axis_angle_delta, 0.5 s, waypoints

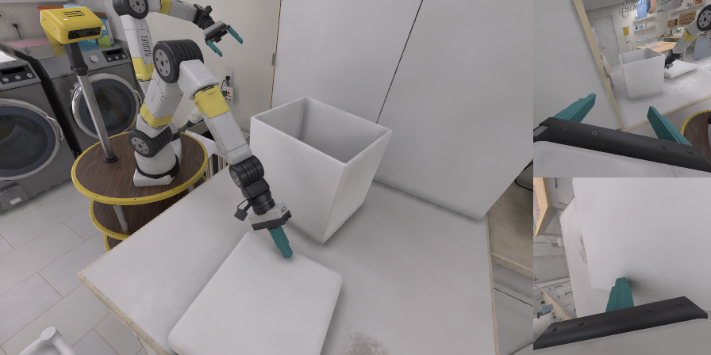R 486 -685 81, 39 -53 -75, -62 45 -64, 0. L 433 248 414, 52 -78 -36, -84 -37 -41, 110. Camera 279 -1104 710, 22 75 -62, 97 -22 8

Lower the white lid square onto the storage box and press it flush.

right position: -7.2 5.2 -0.4; rotation: 0.55 0.79 0.27 10.5
left rotation: -0.33 -0.93 -0.18 0.1
